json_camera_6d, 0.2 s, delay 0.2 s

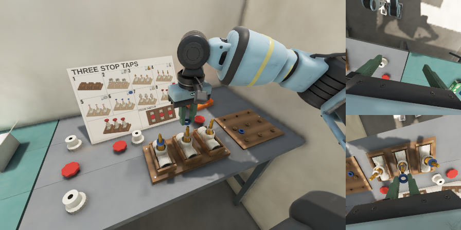R 45 15 442, -1 78 62, -92 23 -30, 23. L -320 189 165, 0 78 62, -93 23 -29, 110. Base. Camera 1246, 0 -78 -62
{"right": {"position": [0.045, 0.015, 0.442], "rotation": [0.383, 0.576, -0.722, -0.924, 0.234, -0.303], "gripper": 0.023}, "left": {"position": [-0.320, 0.189, 0.165], "rotation": [0.375, 0.576, -0.726, -0.927, 0.233, -0.293], "gripper": 0.110}, "base": [0.000, 0.000, 0.000]}

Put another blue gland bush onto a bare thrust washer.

{"right": {"position": [0.049, 0.031, 0.442], "rotation": [0.382, 0.573, -0.725, -0.924, 0.240, -0.298], "gripper": 0.000}, "left": {"position": [-0.320, 0.189, 0.165], "rotation": [0.375, 0.576, -0.726, -0.927, 0.233, -0.294], "gripper": 0.110}, "base": [0.000, 0.000, 0.000]}
